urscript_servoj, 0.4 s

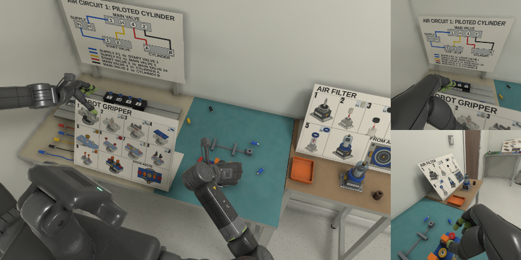R joints 31 27 -42 117 -12 -108 125, 502 -206 182, 65 15 -74, 21 -98 0, 12, tips 15 27 125, 15 66 125, 6 43 74, -10 41 66, -21 39 59. L joints -30 130 13 111 65 -19 116, 532 303 323, 29 -51 -81, -87 -50 0, 96, tips 15 12 123, 21 -106 124, 4 -106 125, -13 -107 122, -28 -104 102. Torso joints 379. Base. Camera -153 -277 1159, 61 18 -77, 29 -96 0
servoj([0.5401, 0.4656, -0.7403, 2.0488, -0.2133, -1.8787, 2.1849]) # right
rq_move(222) # right
set_thumb([0.015, 0.027, 0.125]) # right
set_index([0.015, 0.066, 0.125]) # right
set_middle([0.006, 0.043, 0.074]) # right
set_ring([-0.010, 0.041, 0.066]) # right
set_little([-0.021, 0.039, 0.059]) # right
servoj([-0.5173, 2.2774, 0.2356, 1.9315, 1.1323, -0.3397, 2.0235]) # left
rq_move(0) # left
set_thumb([0.015, 0.012, 0.123]) # left
set_index([0.021, -0.106, 0.124]) # left
set_middle([0.004, -0.106, 0.125]) # left
set_ring([-0.013, -0.107, 0.122]) # left
set_little([-0.028, -0.104, 0.102]) # left
set_torso([0.379])
set_base([0.000, 0.000, 0.0000])

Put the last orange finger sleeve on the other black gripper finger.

servoj([0.4422, 0.6412, -0.6512, 2.1667, -0.0810, -1.7355, 2.1402]) # right
set_index([0.015, 0.065, 0.125]) # right
set_ring([-0.010, 0.041, 0.065]) # right
servoj([-0.5178, 2.2784, 0.2335, 1.9285, 1.1349, -0.3368, 2.0209]) # left
set_base([0.000, 0.000, 0.0002])
